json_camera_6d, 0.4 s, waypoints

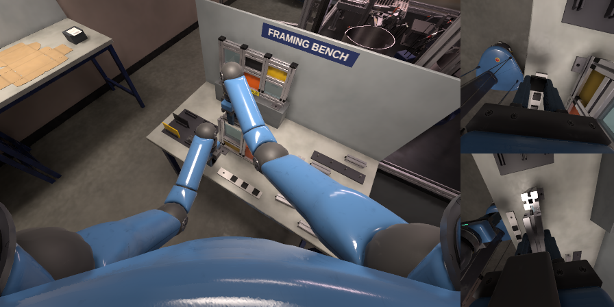R 15 -150 823, 4 53 85, 56 -72 42, 29. L -87 35 892, 0 50 86, 55 -72 42, 29. Base. Camera 909, 0 -50 -86
{"right": {"position": [0.015, -0.150, 0.823], "rotation": [-0.830, -0.453, 0.325, 0.556, -0.719, 0.417], "gripper": 0.029}, "left": {"position": [-0.087, 0.035, 0.892], "rotation": [-0.834, -0.475, 0.282, 0.552, -0.722, 0.417], "gripper": 0.029}, "base": [0.000, 0.000, 0.000]}

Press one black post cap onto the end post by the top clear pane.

{"right": {"position": [0.016, -0.147, 0.828], "rotation": [-0.830, -0.454, 0.322, 0.556, -0.718, 0.419], "gripper": 0.019}, "left": {"position": [-0.112, 0.020, 0.877], "rotation": [-0.834, -0.476, 0.280, 0.552, -0.718, 0.423], "gripper": 0.019}, "base": [0.000, 0.000, 0.000]}
